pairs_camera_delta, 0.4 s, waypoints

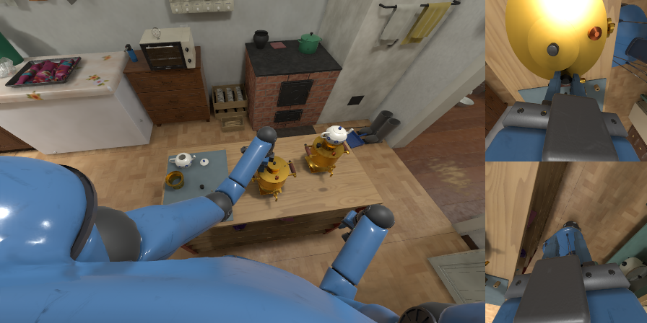R 441 289 744, 5 52 86, 70 59 -40, 32. L 93 29 857, 0 57 82, -22 80 -55, 23. Base. Head 14 56. Camera 947, 0 -56 -83

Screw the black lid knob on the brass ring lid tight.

R: position x=+0 y=+0 z=+0 | L: position x=+0 y=+0 z=+0 rotation rx=+0.0 ry=+27.2 rz=+39.8 grip=-22 | base forward=+0 left=+0 turn_left=+0.0
